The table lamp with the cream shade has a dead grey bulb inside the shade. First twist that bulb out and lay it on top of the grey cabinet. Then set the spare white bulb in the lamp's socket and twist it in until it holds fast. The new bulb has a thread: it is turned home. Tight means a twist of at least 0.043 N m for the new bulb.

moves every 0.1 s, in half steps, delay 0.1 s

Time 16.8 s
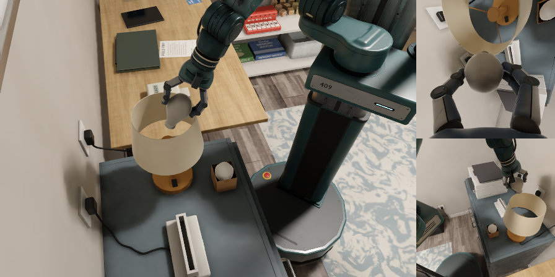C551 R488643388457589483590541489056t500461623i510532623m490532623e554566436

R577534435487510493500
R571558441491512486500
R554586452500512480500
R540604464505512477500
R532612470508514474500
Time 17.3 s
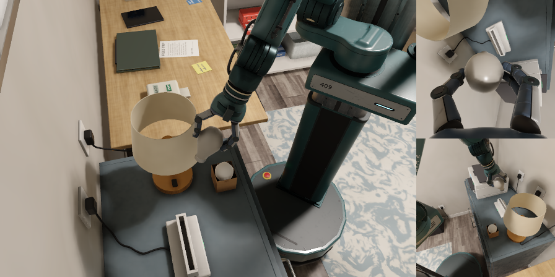C551 R506655370463591479592532477056t500461623i510532623m490532623e556569425

R531614474511514474500
R531614477511512474500e450598402
R531614477512512476500e454606403
R532614478512512476500
R532612475511512477500
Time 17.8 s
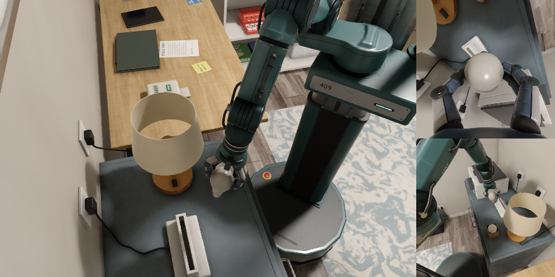C551 R513686362484598492594513468056t500461623i510532623m490532623e546587405

R528612480511512480500
R524608484511510483500
R518602493505506489500
R513590498503502494500
R507568504
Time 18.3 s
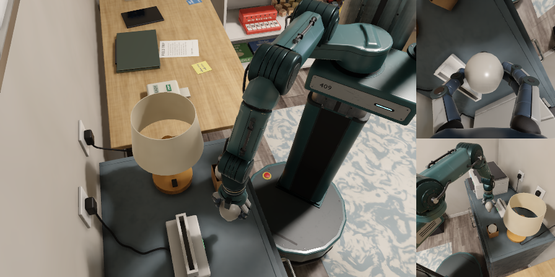C551 R519715356502600502592499460056t500461623i510532623m490532623e540611389

R506548506
R504532507
R506524506
R503516506
R506512506
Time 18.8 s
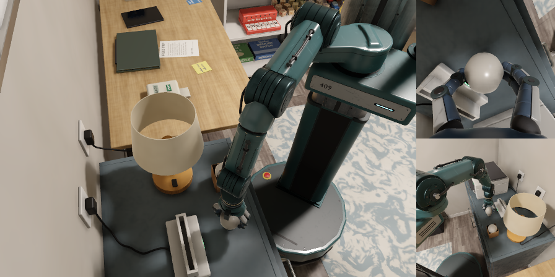C551 R520729356503600503592499460056t500461623i510532623m490532623e539623386

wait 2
R504498507
hold
Rt500502500i500497500m500498500
Rt500501500i500499500m500499500
Rt500499500i500501500m500501500
Rt500498500i500502500m500502500
Rt500496500i500504500m500504500
Rt500495500i500505500m500505500
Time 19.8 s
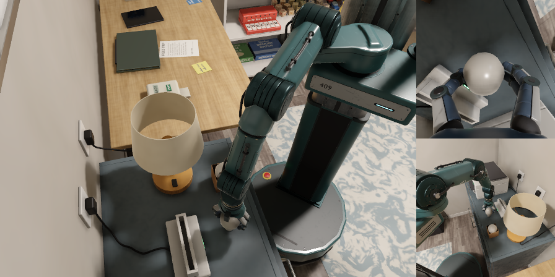C551 R520731356502600503592499460058t500460622i510533623m490532623e539625386

Rt500488500i500514500m500515500
Rt500491500i500514500m500515500
Rt500495500
hold
hold
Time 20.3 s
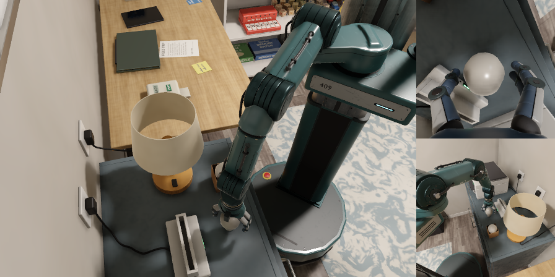C551 R520731356502600503592499460084t500450623i510548624m490548624e539625386

hold
R506494506
R504478504
R504456504499502501500e500492494
R501430504499504501500e499472499
R502414510500512500500
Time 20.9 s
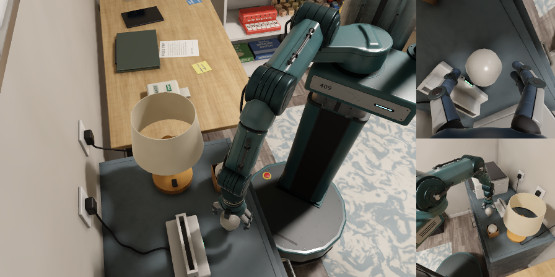C551 R520725356502600502591499459084t500450623i510549624m490549624e539621387

R503422523501544501500
R502442535501578504500
R499464544502598507500
R499478547502604507500e493494507
R501486548500604506500e492504509
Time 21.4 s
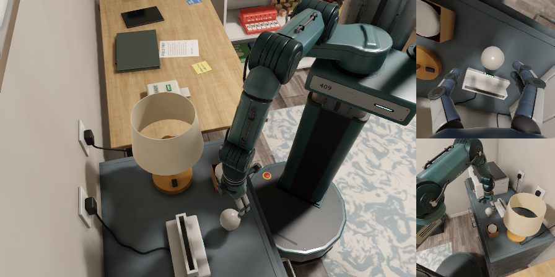C551 R519709363499600502553502415084t500450623i510549623m490549624e540604393

R502490549499604507500e492504506
R502492549499604507500e492506506
R502492547497604509500
R501494548496604507500
R501498548496606507500
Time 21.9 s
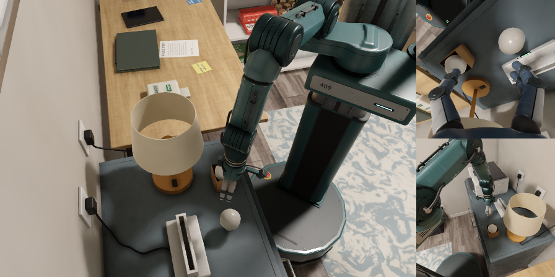C551 R519706374495600503462501408084t500450623i510549623m490549624e540599400

R501502548494606509500
R501504548496604510500t500505500i500497500m500497500e496520510
R501504548494604509500t500512500i500489500m500489500
R502504547493602510500
R502504544493596510500i500490500m500490500
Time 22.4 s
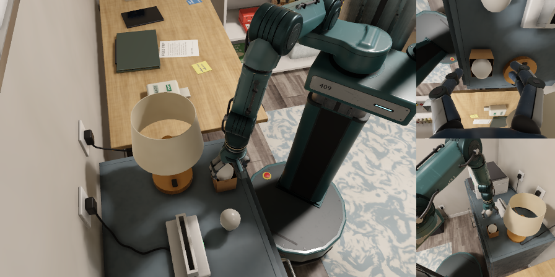C551 R518707386492600504403493478072t500457623i510543624m490543624e541597408

R502506538494586509500t500504500i500496500m500496500e499526513
R502504532493572507500t500494500i500499500m500499500e499526510
R503504528494558506500t500497500i500497500m500497500
R503504523496542504500t500501500i500498500m500498500
R503502517499530504500t500505500
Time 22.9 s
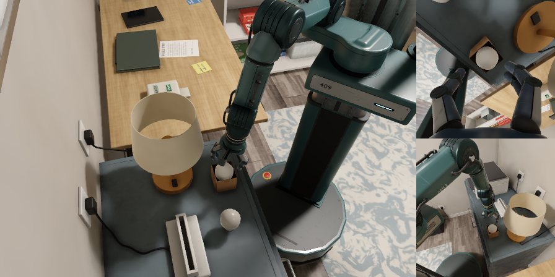C551 R518708394489599506411487544064t500458623i510537623m490537623e544599415

R503502511500518503500t500504500i500498500m500498500
R504500507499508501500t500503499i500497499m500497499
R503500506t500499500i500499500m500499500
Rt500501500i500501500m500501500
hold
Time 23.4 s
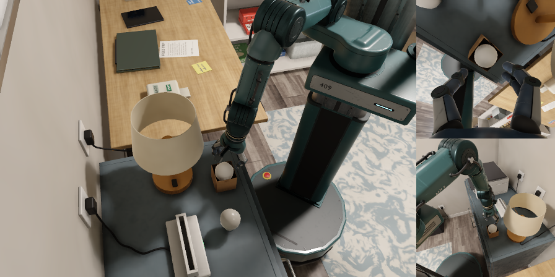C551 R518708396488599506417487554057t500463623i510534623m490534623e544600417

hold
R502512507e481520471
R499524513500498500500
R496536516500496500500
R493546519503494500500
R496548516
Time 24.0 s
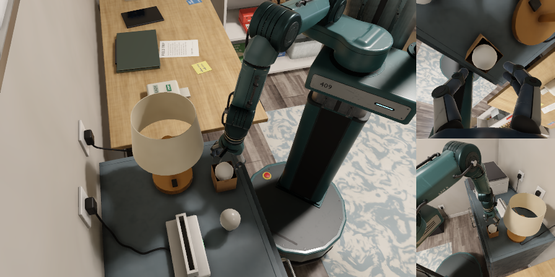C551 R517712397489599506416487553058t500464623i510535623m490535623e542603416

R499542510
R503532506
R504524504499500501500
R504520504
R504520504
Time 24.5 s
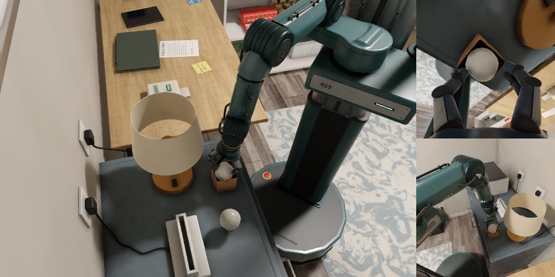C551 R515722399489599507415487551058t500464623i510535623m490535623e540612416

R504516504
R504512504
R506508506
Rt500498500
Rt500499500i500495500m500495500
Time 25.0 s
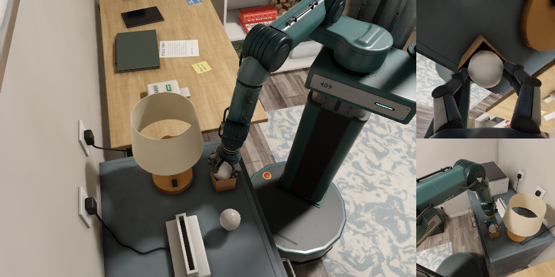C551 R515726399489599506415487551056t500465622i510535623m490535623e539615416

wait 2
Rt500503500i500499500m500499500
Rt500508499i500496499m500496499
Rt500512499i500492499m500492499
Rt500513499i500491499m500490499
Ri500490499
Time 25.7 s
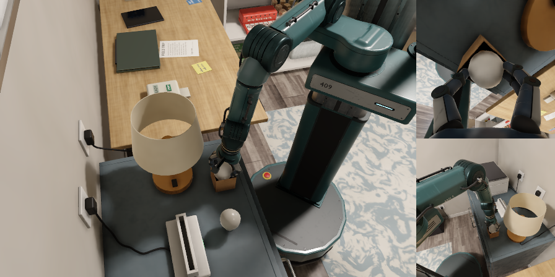C551 R515726399489599506415487551053t500466622i510534623m490534623e539616416

R503498506m500489499
R503492506t500512498
R503482506m500490499
R504468504
R506468506
